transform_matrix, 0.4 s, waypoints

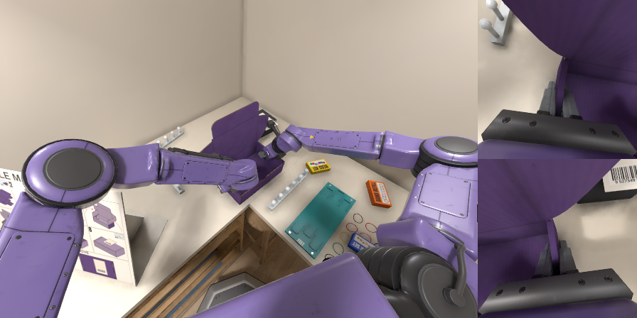R 570 -282 29, 52 19 -83, 38 -92 2, 15. L 480 -75 27, 49 21 -85, 39 -92 0, 13. Base. Head -18 50. Camera 118 -22 595, 61 -20 -76, -31 -95 0
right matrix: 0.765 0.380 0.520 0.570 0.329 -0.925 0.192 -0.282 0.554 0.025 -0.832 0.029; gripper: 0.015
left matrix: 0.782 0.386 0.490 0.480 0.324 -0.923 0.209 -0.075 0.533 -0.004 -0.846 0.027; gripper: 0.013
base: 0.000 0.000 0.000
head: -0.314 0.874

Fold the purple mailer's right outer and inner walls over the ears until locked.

right matrix: 0.744 0.388 0.544 0.574 0.328 -0.921 0.209 -0.284 0.582 0.023 -0.813 0.019; gripper: 0.005
left matrix: 0.751 0.394 0.529 0.483 0.309 -0.919 0.246 -0.073 0.583 -0.021 -0.812 0.020; gripper: 0.028
head: -0.315 0.875
